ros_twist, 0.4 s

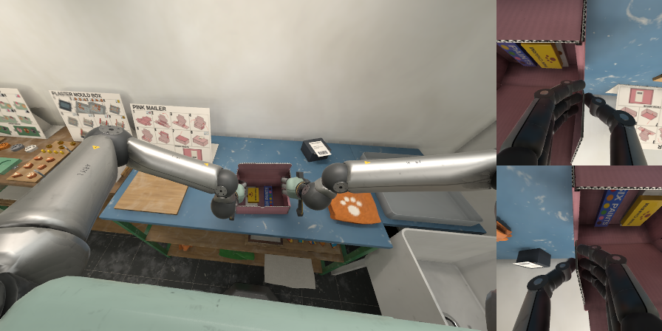R 545 -122 968, 67 13 -73, -19 98 0, 1, tips 0 -11 145, 23 6 147, 0 7 147, -23 9 147. L 525 100 936, 73 -1 -68, 0 100 -1, 0, tips 0 14 144, 23 0 144, 0 -3 145, -23 -6 146. Base. Head 6 49. Camera 132 8 1540, 65 7 -76, 10 -99 0

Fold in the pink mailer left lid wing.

right_twist: {linear: {x: 0.000, y: 0.000, z: 0.000}, angular: {x: 0.00, y: 0.00, z: 0.00}}
right_gripper: {position: 0.000}
right_thumb: {thumb_x: 0.000, thumb_y: 0.025, thumb_z: -0.014}
right_index: {index_x: 0.000, index_y: -0.011, index_z: -0.007}
right_middle: {middle_x: 0.000, middle_y: -0.009, middle_z: -0.007}
right_ring: {ring_x: 0.000, ring_y: -0.014, ring_z: -0.008}
left_twist: {linear: {x: 0.000, y: 0.000, z: 0.000}, angular: {x: 0.00, y: 0.00, z: 0.00}}
left_gripper: {position: 0.004}
left_thumb: {thumb_x: 0.000, thumb_y: 0.009, thumb_z: 0.001}
left_index: {index_x: 0.000, index_y: -0.008, index_z: 0.000}
left_middle: {middle_x: 0.000, middle_y: -0.011, middle_z: 0.001}
left_ring: {ring_x: 0.000, ring_y: -0.008, ring_z: 0.001}
cmd_vel: {linear: {x: 0.000, y: 0.000}, angular: {z: 0.000}}
head: {pan: 0.00, tilt: 0.00}
